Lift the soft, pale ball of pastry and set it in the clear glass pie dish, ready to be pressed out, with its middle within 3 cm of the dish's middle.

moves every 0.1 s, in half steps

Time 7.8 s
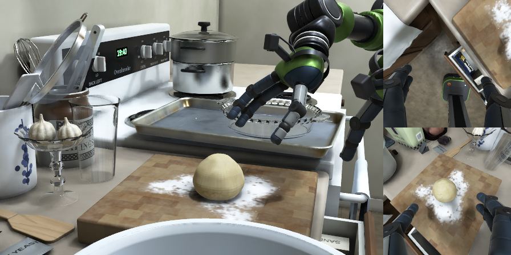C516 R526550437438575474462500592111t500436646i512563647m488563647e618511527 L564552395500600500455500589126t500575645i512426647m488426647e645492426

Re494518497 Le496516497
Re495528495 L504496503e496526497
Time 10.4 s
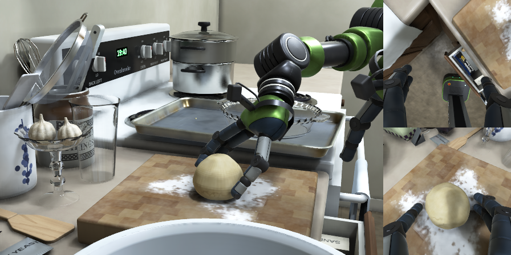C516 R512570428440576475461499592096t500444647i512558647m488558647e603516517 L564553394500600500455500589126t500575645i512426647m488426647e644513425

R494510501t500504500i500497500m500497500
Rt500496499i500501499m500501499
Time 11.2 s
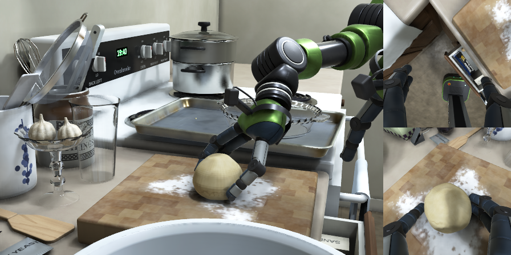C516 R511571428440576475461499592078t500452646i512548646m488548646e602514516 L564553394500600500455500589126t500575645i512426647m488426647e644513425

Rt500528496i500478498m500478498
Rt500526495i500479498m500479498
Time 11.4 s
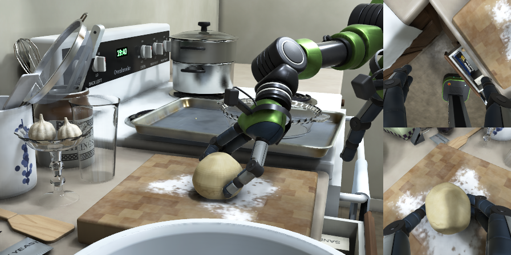C516 R511571428440576475461499592055t500466644i512538646m488538646e602514516 L564553394500600500455500589126t500575645i512426647m488426647e644513425

Rt500518497
Rt500510499
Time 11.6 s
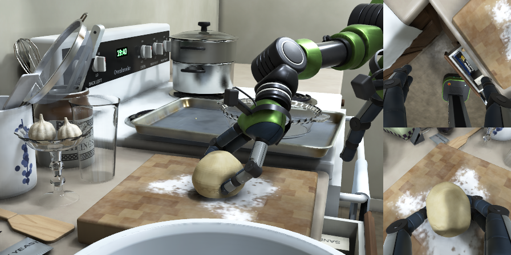C516 R511571428440576475461499592043t500472643i512533646m488533646e602514516 L564553394500600500455500589126t500575645i512426647m488426647e644513425

Rt500505500i500492499m500492499
Rt500502501i500494500m500494500
Rt500501500i500496500m500496500
Rt500501500i500497500m500497500
Rt500501500i500498500m500498500
Rt500501500
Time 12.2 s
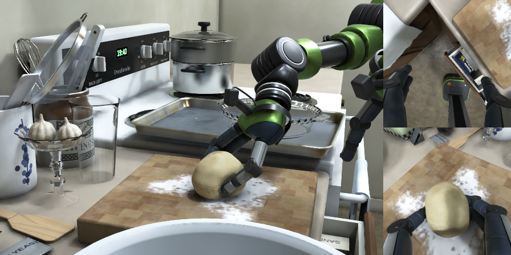C516 R511571428440576475461499592046t500469645i512532646m488532646e602514516 L564553394500600500455500589126t500575645i512426647m488426647e644513425

Rt500501500i500498500m500499500
R504496503t500501500i500498500
Rt500501500
Rt500501500i500499500
hold
Rt500501500
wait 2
R503480505498502498500
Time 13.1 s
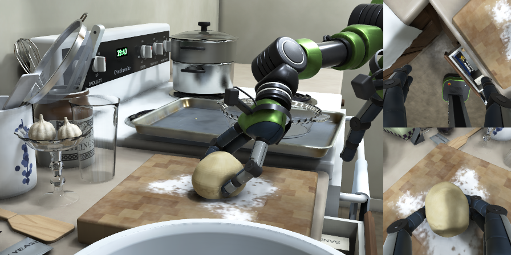C516 R511571428440576475461499592047t500468645i512532647m488532646e602515516 L564553394500600500455500589126t500575645i512426647m488426647e644513425

R505460505
R506434511m500499500
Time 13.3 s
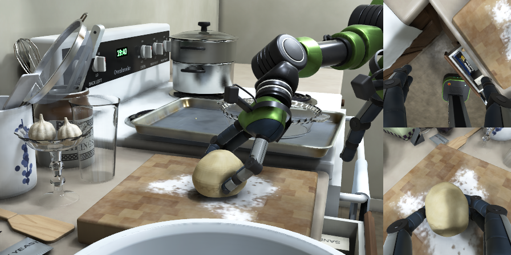C516 R511569429441577475461500592047t500468646i512532647m488532646e603515516 L564553394500600500455500589126t500575645i512426647m488426647e644513425

R509414518
R512404533
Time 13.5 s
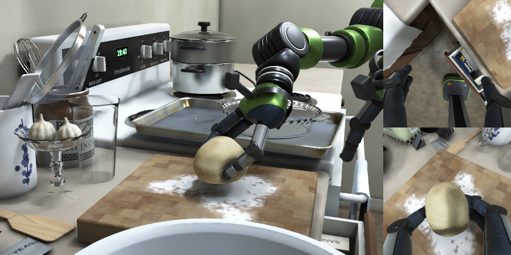C516 R512562429441577475462500592047t500468646i512532647m488532647e604517517 L564553394500600500455500589126t500575645i512426647m488426647e644513425

R517408544
R518426548
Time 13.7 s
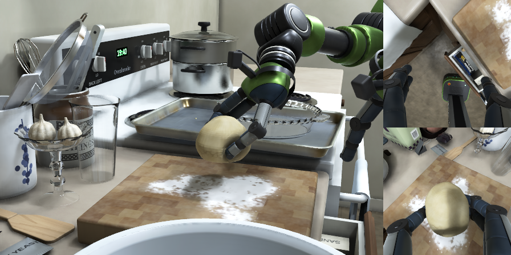C516 R513555432441577475462501592047t500468646i512532647m488532647e605520519 L564553394500600500455500589126t500575645i512426647m488426647e644513425

R517448544
R511470530
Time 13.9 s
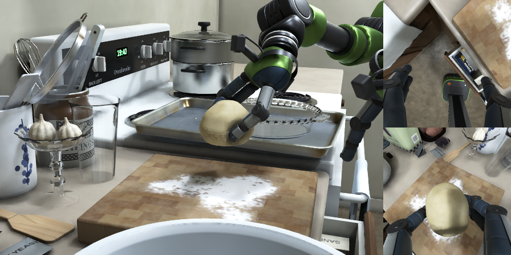C516 R514550436441577475462500592047t500468646i512532647m488532647e606522522 L564553394500600500455500589126t500575645i512426647m488426647e644513425

hold
hold
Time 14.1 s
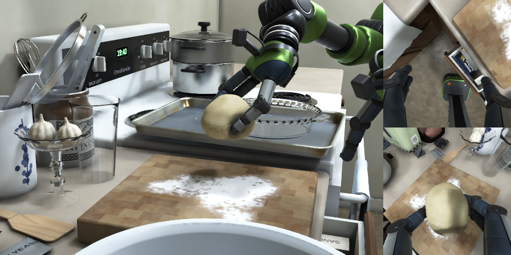C516 R515548438441577475462500592047t500468646i512532647m488532647e607523523 L564553395500600500455500589126t500575645i512426647m488426647e644513425

hold
hold
hold
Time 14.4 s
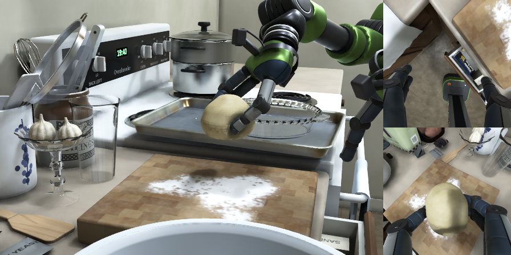C516 R515548438441577475462500592047t500468646i512532647m488532647e607523523 L564553394500600500455500589126t500575645i512426647m488426647e644513425

R512492524500502500500
R520488548500504500500
